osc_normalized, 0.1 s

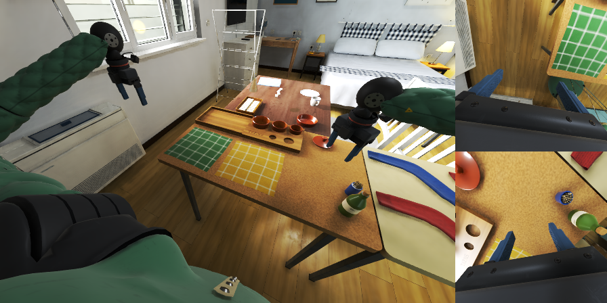R 676 -118 147, 2 -1 -100, -64 -77 -1, 70. L 486 693 240, 0 0 -100, 0 -100 0, 110. Base. Camera 132 44 526, 63 35 -69, 48 -88 0

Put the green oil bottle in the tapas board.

[-0.117, -0.086, 0.021, 0.012, 0.009, 0.001, -0.27, 0.000, 0.000, 0.000, 0.000, 0.000, 0.000, -1.00, 0.000, 0.000, 0.000]
